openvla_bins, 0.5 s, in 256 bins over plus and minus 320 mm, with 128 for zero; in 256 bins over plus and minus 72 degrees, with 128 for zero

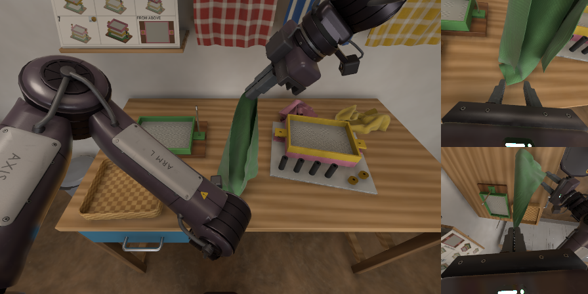R 65 -112 390, -57 38 72, 1 89 -47, 2. L 17 158 567, 17 -3 99, 98 7 -16, 38. Base. Head 0 47. Camera 596, 0 -68 -73

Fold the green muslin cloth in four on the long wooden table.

128 128 128 128 128 128 0 128 124 139 128 128 128 81 128 128 128 128 128
